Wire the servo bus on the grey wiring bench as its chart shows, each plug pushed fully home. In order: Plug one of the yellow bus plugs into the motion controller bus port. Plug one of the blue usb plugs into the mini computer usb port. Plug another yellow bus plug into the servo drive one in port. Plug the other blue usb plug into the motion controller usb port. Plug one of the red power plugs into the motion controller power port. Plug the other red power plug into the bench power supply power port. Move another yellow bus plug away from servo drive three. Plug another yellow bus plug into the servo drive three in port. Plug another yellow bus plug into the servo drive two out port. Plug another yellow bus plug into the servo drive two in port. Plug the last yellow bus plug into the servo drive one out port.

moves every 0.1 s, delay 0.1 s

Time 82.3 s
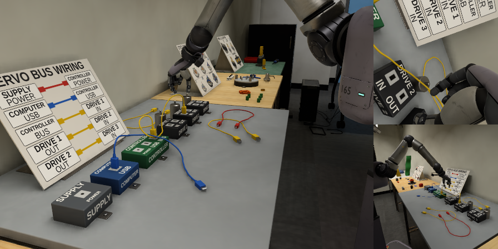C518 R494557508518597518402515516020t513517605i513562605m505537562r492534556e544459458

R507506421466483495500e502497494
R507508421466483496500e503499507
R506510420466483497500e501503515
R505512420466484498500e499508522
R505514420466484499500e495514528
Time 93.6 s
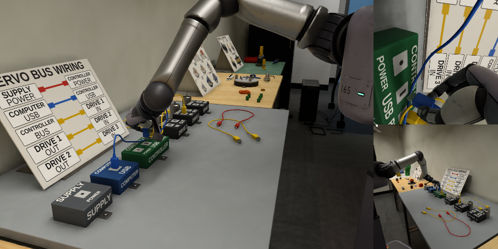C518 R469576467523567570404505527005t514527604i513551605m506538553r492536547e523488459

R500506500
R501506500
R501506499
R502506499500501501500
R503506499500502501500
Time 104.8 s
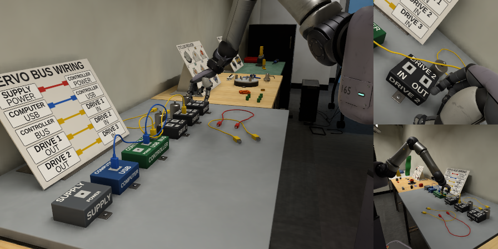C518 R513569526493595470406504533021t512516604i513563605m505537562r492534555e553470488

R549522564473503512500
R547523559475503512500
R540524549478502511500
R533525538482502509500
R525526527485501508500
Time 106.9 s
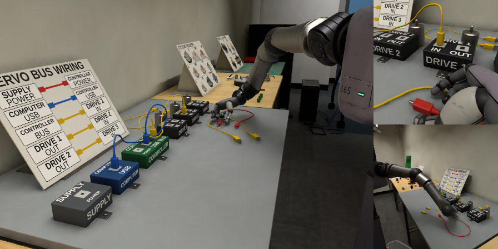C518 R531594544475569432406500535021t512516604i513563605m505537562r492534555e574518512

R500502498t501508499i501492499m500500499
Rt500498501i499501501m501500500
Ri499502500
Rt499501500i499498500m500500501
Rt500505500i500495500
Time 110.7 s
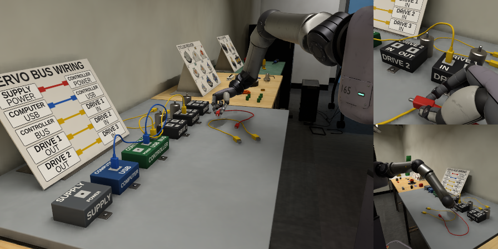C518 R528579540485578439403499523002t513528604i514548605m505538553r492536547e561495507

R475457456523477497500
R471466448523476499500
R470475443523476500500e478450451
R470482440523476502500
R470487439522476504500
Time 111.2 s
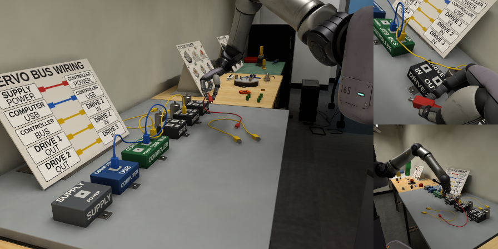C518 R518565523502593463400500492002t513528604i514548605m505538553r492536547e551475491

R471490439522476506500
R471492439522476507500e499472459
R471495439521476508500e503475465
R472496439521476510500
R472498439520476512500
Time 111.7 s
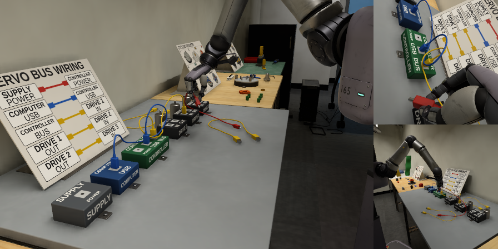C518 R506561499501600497409500458002t513528604i514548605m505538553r492536547e548461472

R472499440519476513500e503488478
R471500441518477514500e497494477
R470501442517477515500e493498478
R469503443516476517500e488502479
R468505445515476518500e481507477
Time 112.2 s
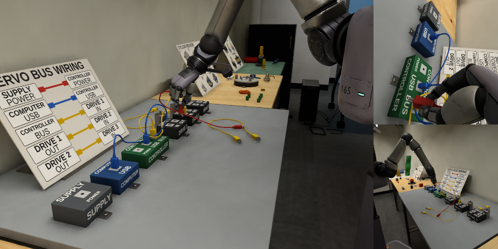C518 R492561475479595521429500430002t513528604i514548605m505538553r492536547e549456462

R466509450513476519500e473514474
R464513457512477519500
R464518471509479518500
R466522486507482516500
R470523498505487512500
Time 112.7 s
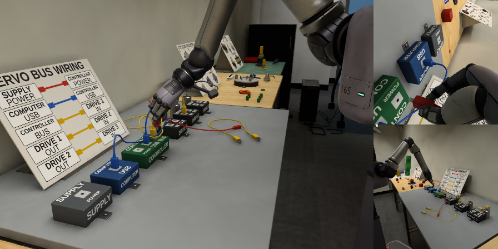C518 R475566454445580525459501409002t513528604i514548605m505538553r492536547e535465451

R475521504503492509500t504522491
R484514504
hold
hold
hold
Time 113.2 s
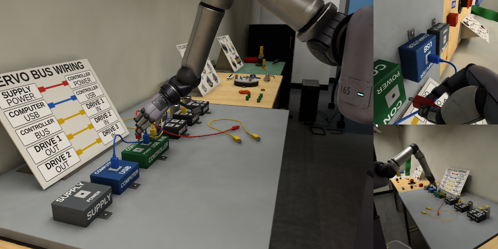C518 R466573455435573522468500405002t514528604i514548605m505538553r492536547e530473453

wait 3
R501499500
hold
hold
R499505501501500496500
R498510502501500492500
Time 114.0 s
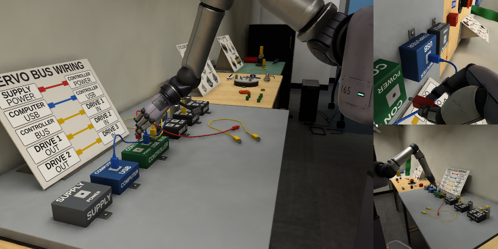C518 R466573456436573522468501405002t514528604i514548605m505538553r492536547e529473453

R497510502
hold
R500501500500500498500
hold
hold
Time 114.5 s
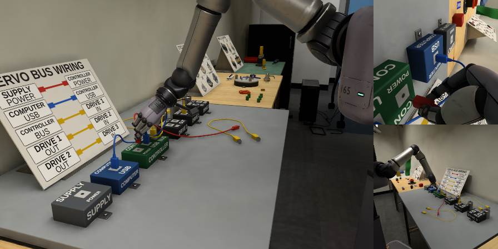C518 R466576456441577523468503405002t514528604i514548605m505538553r492536547e528475453

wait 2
R500500499
R499502498
R499505497
R499506497499500500500
R500506498
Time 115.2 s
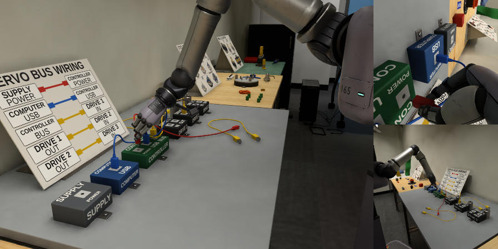C518 R465577456441578523468503405002t514528604i514548605m505538553r492536547e528475453

R501506499
R501506500
R501506500
R502506501
R502506502
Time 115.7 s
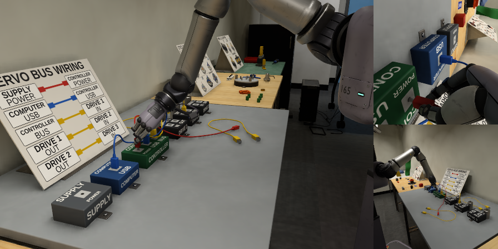C518 R465580456441578522468502405000t514530604i514547605m505538553r492536547e527478454

hold
hold
hold
hold
hold
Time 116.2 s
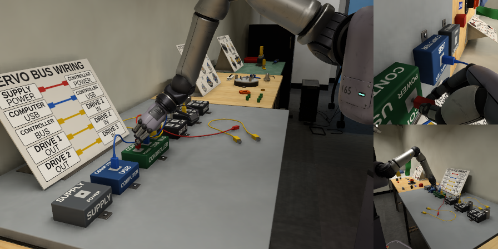C518 R465581456441578522468502405000t515531604i514547605m505538553r492536547e526479454

hold
hold
hold
Rt500519492
hold
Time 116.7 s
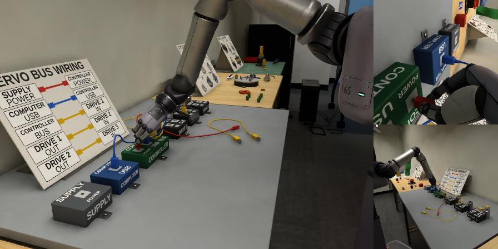C518 R465581456441578522468502405000t516531604i514547605m505538553r492536547e526479454

hold
hold
hold
hold
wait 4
Rt499519492
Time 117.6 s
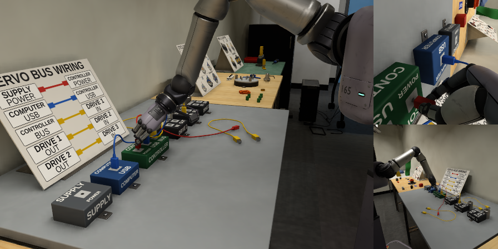C518 R465581456441578522468502405000t515531604i514547605m505538553r492536547e526479454

hold
hold
hold
R502503502
R503506503t501528485i506472483
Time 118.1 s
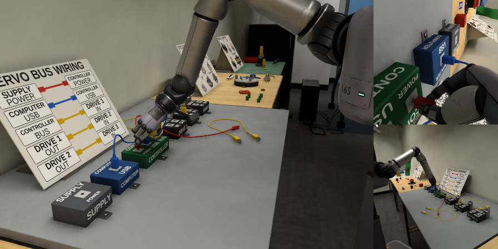C518 R465581456441578521468502405000t514530604i514547605m505538553r492536547e526479454

R503508504t502530483i507469481
R503510504501500499500t502530483i507469480
R502511504
R502512504
R502512505
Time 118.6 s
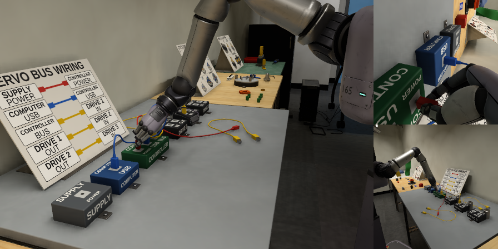C518 R466582456440577521469502405000t512532603i513548605m505538553r492536547e526480454

R501510506
R502506504
R501505503
R501503501
R501500501
R501498501
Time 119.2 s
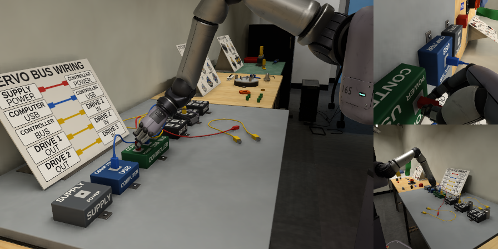C518 R466583456440577521469502405000t511531603i513548605m505538553r492536547e525481454

R501497500
R501497500
hold
Rt505531483
hold
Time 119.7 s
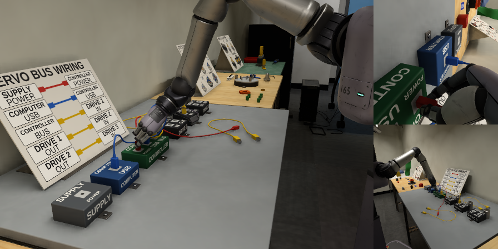C518 R466582456441578522468502405001t512530604i513548605m505538553r492536547e526480454

hold
Rt501517493i503482492
Rt499500500i500499500
Rt499499500i499501500
Rt499498500i498502500
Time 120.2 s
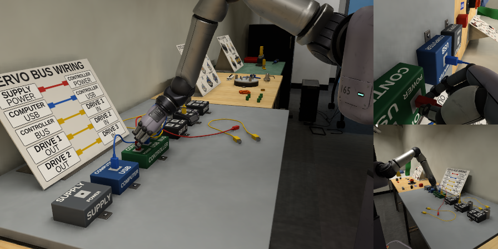C518 R465582456441578522468502405002t514529604i516549606m505538553r492536547e526479454

Rt500497499i499503499
Rt500494500i499506499m500500502r500499502
Ri499506499m500499505r500498505
Ri499504500m500499504r500498506
R506492497t500497500m500499506r500499505
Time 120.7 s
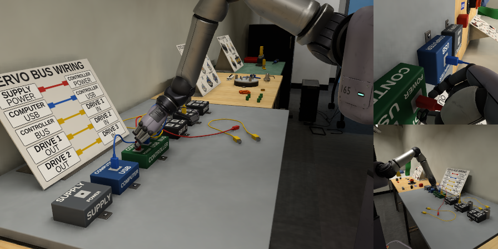C518 R466582456441578522468503405011t513523604i513556605m505538555r492535549e526479454

R514479494r500499503
R521466493499499498500i500501500m500500504r500500502
R525458494498496495500
R526454502496491489500t500498501i500502500r500500501
R525452514495487482500
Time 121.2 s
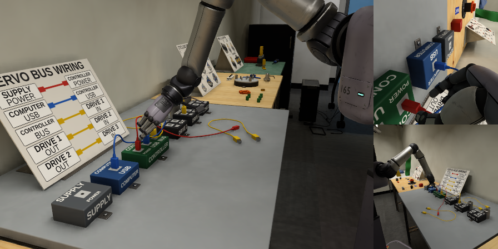C518 R471573455443579520470503405015t513520604i513559605m505537562r492534555e531470453

R530459530495483476500t500497500i500502500
R538473544496480470500
R546489554498478466500t500498500i500502500
R550501558500477464500
R551509560502477464500t500498500i500502500
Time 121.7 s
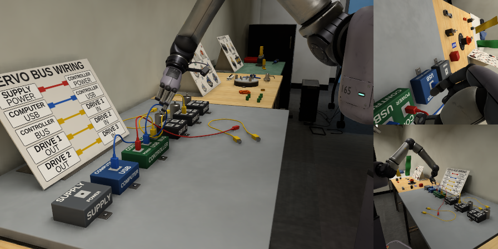C518 R485559466468595503495502400020t513517604i513561605m505537562r492534555e537464455

R550514558504476464500t500499500i500501500
R550518557506476465500
R549520555509476465500
R549522555511477466500e475557502
R549523554513477467500e475564492
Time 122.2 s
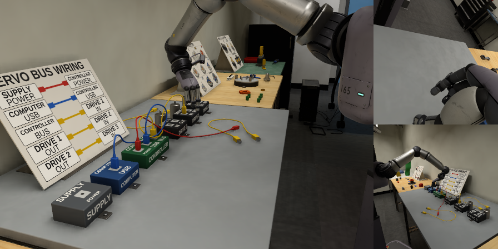C518 R508565491517598507530501405022t513515604i513563605m505537562r492534555e527481461

R547524550515477470500e476571484
R544524545515478473500e483569480
R538524538514480477500
R531524531513483481500e496561483
R524526523511487486500e500551488
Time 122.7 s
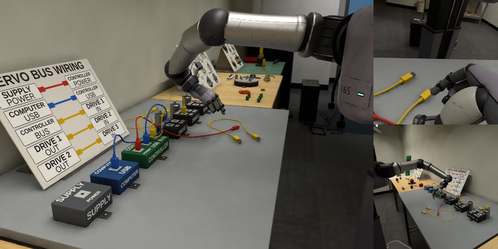C518 R529576514550578538561500420022t513515604i513563605m505537562r492534555e518512455

R517529515508492491500e503542495
R511525509e504527502
R507516505e503515504
hold
hold
